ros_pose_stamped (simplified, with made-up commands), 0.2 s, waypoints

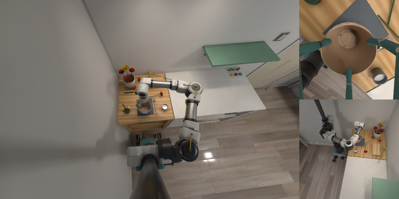R 432 15 938, 0 1 -100, 36 -93 -1, 93, tips 0 -53 199, 45 26 200, -46 26 200. Base. Camera 70 -10 1856, 42 -3 -91, -8 -100 0
pose: {position: {x: 0.4323, y: 0.0153, z: 0.9379}, orientation: {x: -0.983, y: -0.184, z: 0.000, w: 0.004}}
gripper: {position: 0.0929}
thumb: {thumb_x: 0.0000, thumb_y: -0.0534, thumb_z: 0.1995}
index: {index_x: 0.0454, index_y: 0.0261, index_z: 0.1996}
middle: {middle_x: -0.0459, middle_y: 0.0260, middle_z: 0.1997}
base: {forward: 0.0000, left: 0.0000, turn_left: 0.000}

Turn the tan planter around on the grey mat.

pose: {position: {x: 0.4321, y: 0.0150, z: 0.9339}, orientation: {x: -0.983, y: -0.185, z: 0.000, w: 0.004}}
gripper: {position: 0.1285}
thumb: {thumb_x: 0.0000, thumb_y: -0.0668, thumb_z: 0.1989}
index: {index_x: 0.0634, index_y: 0.0371, index_z: 0.1978}
middle: {middle_x: -0.0599, middle_y: 0.0357, middle_z: 0.1987}
base: {forward: 0.0001, left: 0.0003, turn_left: 0.000}
